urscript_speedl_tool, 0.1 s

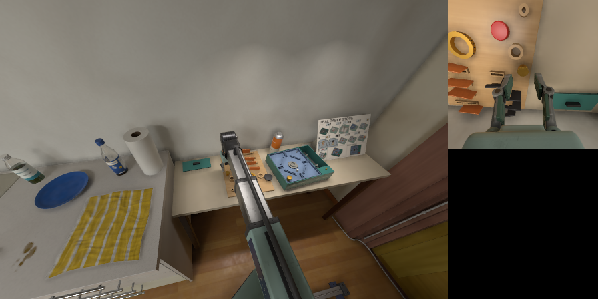R 19 705 563, 0 100 0, -95 0 -30, 42. Base. Camera 789, 0 70 72, 100 0 0

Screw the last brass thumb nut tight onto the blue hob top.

speedl(in_tool([-0.001, -0.002, 0.110, 0.00, 0.00, 0.00]), a=5)
rq_move(142)
set_base([0.000, 0.000, 0.00])
